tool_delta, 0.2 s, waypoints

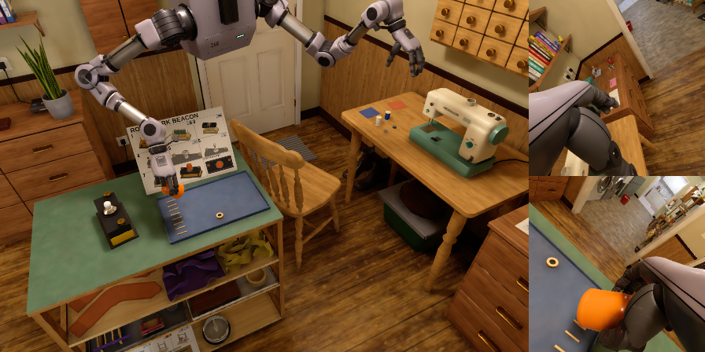R -401 883 994, -11 99 -5, 48 1 -87, 52, tips 15 14 124, 23 80 126, 5 80 125, -12 42 56, -28 39 51. L 488 580 1276, 0 100 0, -64 0 77, 96, tips 15 12 123, 26 -105 124, 5 -106 125, -16 -106 122, -40 -102 103. Base. Camera 1050, -3 65 76, 100 5 0

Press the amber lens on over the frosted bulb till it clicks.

R474490496502491514486t503522496i499488498m500489497r500501500l500501500 L500500500 B500500500
